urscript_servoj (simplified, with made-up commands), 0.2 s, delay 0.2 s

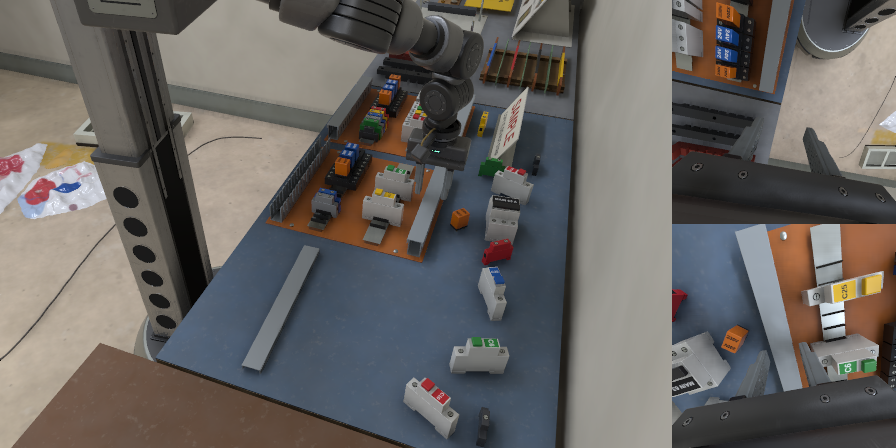R joints 77 -1 -118 58 -60 3 -110, 564 -67 60, 0 0 -100, -99 13 0, 42. L joints 89 80 -115 130 -70 -17 39, 302 460 173, 0 0 -100, -99 13 0, 56. Torso joints 922. Base. Camera 558 -937 712, -16 73 -66, 98 22 1
right: servoj([1.3474, -0.0168, -2.0519, 1.0093, -1.0518, 0.0488, -1.9133])
right: rq_move(158)
left: servoj([1.5465, 1.3960, -1.9995, 2.2642, -1.2175, -0.2891, 0.6874])
left: rq_move(125)
set_torso([0.922])
set_base([0.000, 0.000, 0.0000])

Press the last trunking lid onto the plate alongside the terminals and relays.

right: servoj([1.4273, 0.1674, -1.9928, 1.3610, -1.1032, -0.0472, -1.8040])
right: rq_move(146)
left: servoj([1.5469, 1.3944, -1.9993, 2.2663, -1.2190, -0.2899, 0.6913])
set_base([0.000, 0.000, 0.0001])
